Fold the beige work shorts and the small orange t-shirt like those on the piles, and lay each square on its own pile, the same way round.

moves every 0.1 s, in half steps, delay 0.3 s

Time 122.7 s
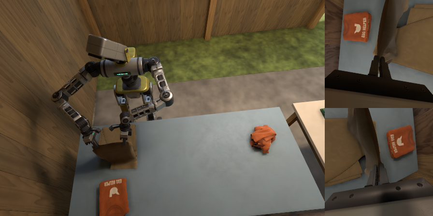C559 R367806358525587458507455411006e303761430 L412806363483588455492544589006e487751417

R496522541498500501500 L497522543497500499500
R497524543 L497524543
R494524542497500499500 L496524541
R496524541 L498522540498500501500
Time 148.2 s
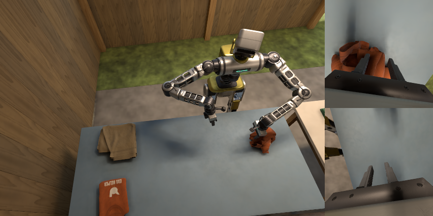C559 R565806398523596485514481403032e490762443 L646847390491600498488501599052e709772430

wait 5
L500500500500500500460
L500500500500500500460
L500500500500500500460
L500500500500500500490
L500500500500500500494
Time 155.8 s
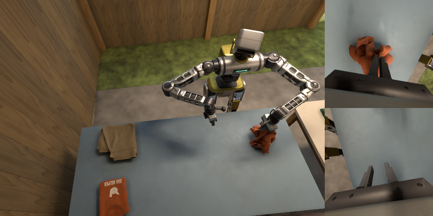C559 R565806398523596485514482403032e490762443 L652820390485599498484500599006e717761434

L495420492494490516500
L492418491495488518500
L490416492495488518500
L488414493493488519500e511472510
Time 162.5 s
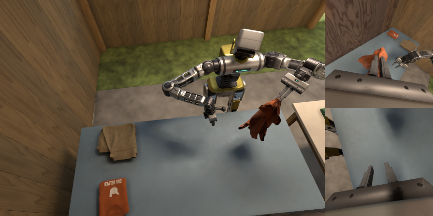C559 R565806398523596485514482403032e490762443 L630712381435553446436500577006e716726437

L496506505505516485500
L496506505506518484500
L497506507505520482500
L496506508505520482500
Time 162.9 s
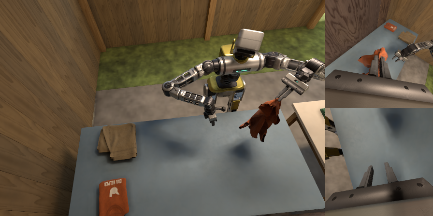C559 R565806398523596485514482403032e490762443 L629713382435561455445503584006e713725434

L496508508505520482500
L497508507507522481500
L498508508507524481500
L497508509506524480500
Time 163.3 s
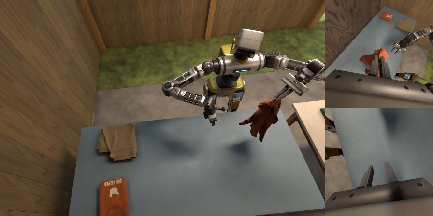C559 R565806398523596485514482403032e490762443 L628714383438572469461506592006e707722431

L497508509507524478500
L497508509507524478500
L497508509506526477500
L498510511506526477500e460474498
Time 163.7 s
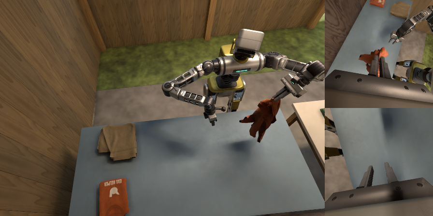C559 R565806398523596485514482403032e490762443 L628716385445582483479506597006e700719428

L498510511507526478500e463470503
L499508510504528481500e467472505
L498508508499532484500e473476506
L497508509496534486500e481478508
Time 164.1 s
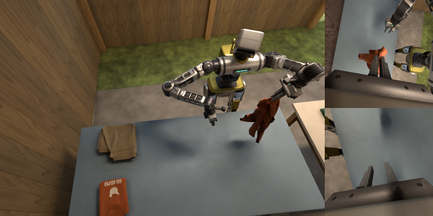C559 R565806398523596485514482403032e490762443 L627718387456590495497504600006e691714427

L495508511494534487500e486476512
L495510511493534490500e488476515
L495512511493536490500e488478515
L495510511495536489490e487476516
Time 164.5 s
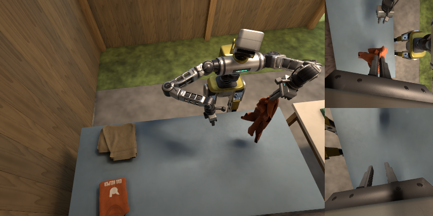C559 R565806398523596485514482403032e490762443 L627720389469595505520501598006e685709428

L496510512495534489500e486480512
L494510513493534490500e489484512
L495510511493536490500e489486509
L497510509493534490500e489486509
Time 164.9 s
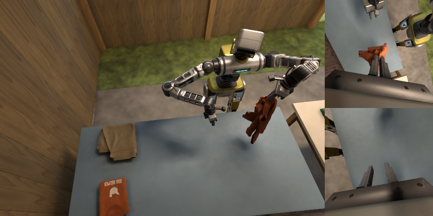C559 R565805398523596485514481403032e490762443 L626722392480598508548503587005e682703431

L497510509493534490500e490486511
L497510509493534490500e490490507
L496508508493534490500
L496508505493532493500
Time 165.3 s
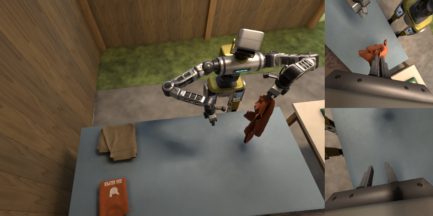C559 R565806398523596485514481403032e490762443 L625725394490599507570502572004e680700433

L496510505492532496500
L496508505492532498500
L496506505492530498500
L497506502492528498500
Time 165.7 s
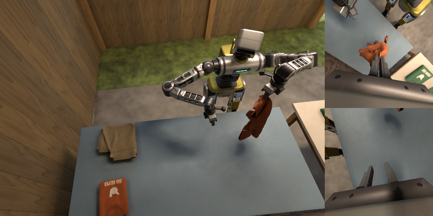C559 R565806398523596485514482403032e490762443 L624727396498600503586500551004e679699434

L497506502492528498500
L497506502493528497500
L497506502494526499500
L497506502494524499500
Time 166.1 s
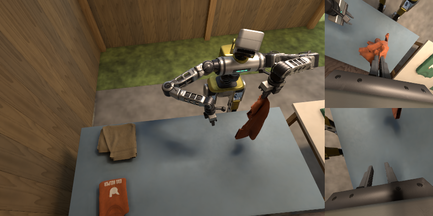C559 R565805398523596485514482403032e490762443 L623729397500600497595501530004e680700434

L498506504494524499500e508498504
L497504502494522499500
L497504502494520499500
L498504501494518499500
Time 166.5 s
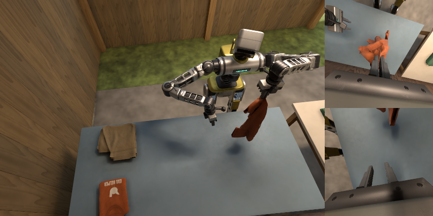C559 R565806398523596485514482403032e490762443 L622730397500600492599501513004e682701434

L498504501494516499500
L498502501497510499500
hold
hold
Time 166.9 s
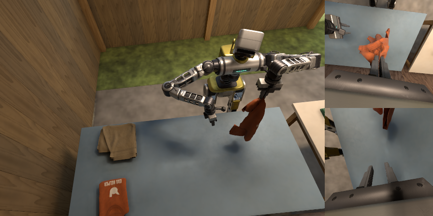C559 R565806398523596485514482403032e490762443 L622731398499599488600500495004e684701434

hold
hold
hold
hold
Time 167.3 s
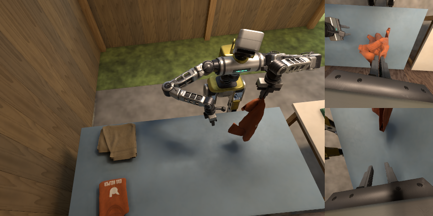C559 R565806398523596485514482403032e490762443 L621731398499599487600500491004e684701434

hold
hold
hold
hold
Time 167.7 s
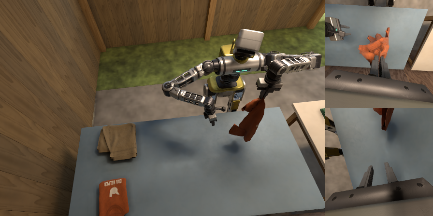C559 R565806398523596485514482403032e490762443 L621731398499599487600500491004e684701434

hold
hold
hold
hold
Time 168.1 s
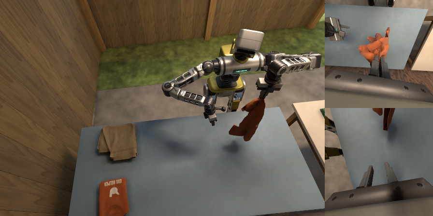C559 R565806398523596485514482403032e490762443 L621731398499599487600500491004e684701434

hold
hold
hold
hold
hold
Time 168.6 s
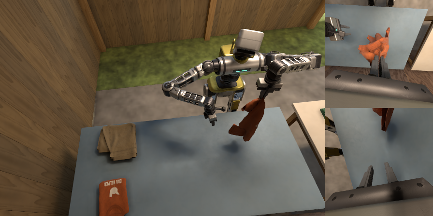C559 R565806398523596485514482403032e490762443 L621731398499599487600500491004e684701434

hold
L497512509500504500500
L492526520500508500500
L491532523500510500500
L493534522500512500500
L493538519500514500500
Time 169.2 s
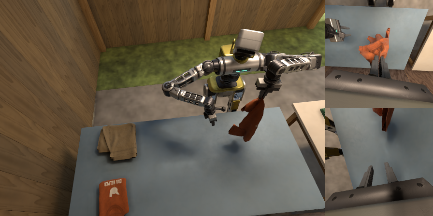C559 R565806398523596485514482403032e490762443 L621733399499599487599500489004e684701434

L493540514500514500500
L495540511500514500500
L496540508500514500500
L497540502498514501500e510512493
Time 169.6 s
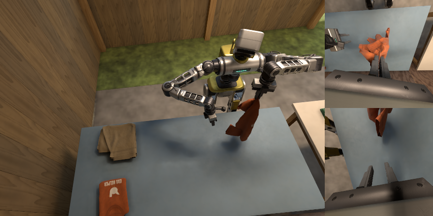C559 R565806398523596485514482403032e490762443 L619742404497599486598500480004e687704432

L499542498498512501500
L503542486496508501500
L505540471494506502500
L507540457494504502500
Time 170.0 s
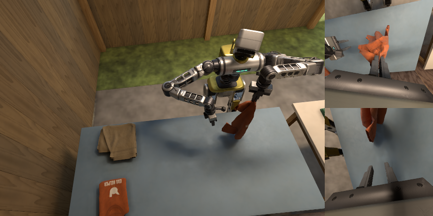C559 R565805398523596485514482403032e490762443 L618750405496599486596500471004e689707430

L510540450494504502500
L510540450492502503500
L510542453491500504500
L508544454491498504500
